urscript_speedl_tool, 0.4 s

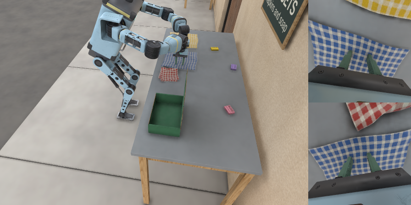R 204 956 1390, 0 100 1, -98 0 17, 44. L 234 957 1550, -1 100 1, 99 1 -16, 44. Base. Camera 973, 0 71 70, 100 0 0

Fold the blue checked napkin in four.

speedl(in_tool([0.001, 0.000, 0.015, 0.00, 0.00, 0.00]), a=5) # right
rq_move(154) # right
speedl(in_tool([-0.001, 0.000, 0.017, 0.00, 0.00, 0.00]), a=5) # left
rq_move(152) # left
set_base([0.000, 0.000, 0.000])
